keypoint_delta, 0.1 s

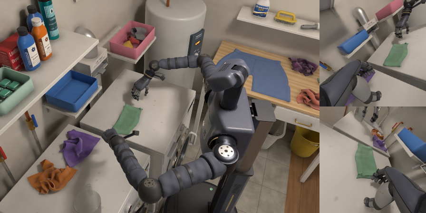R -44 1311 1385, -5 100 -3, -73 -5 -68, 55, tips 15 12 124, 21 82 126, 4 82 126, -13 83 122, -27 85 109. L -166 1232 952, 2 97 25, 53 21 -83, 56, tips 15 -11 124, 21 -82 125, 4 -82 125, -13 -82 122, -28 -85 109. Base. Camera 2224, 4 71 70, 100 -6 0

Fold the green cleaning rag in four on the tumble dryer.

R489503479490501501519500488t500500500i500500500m500500500r500500500l500500500 L500500500497499503502501496t500500500i500500500m500500500r500500500l500501500 B500500500
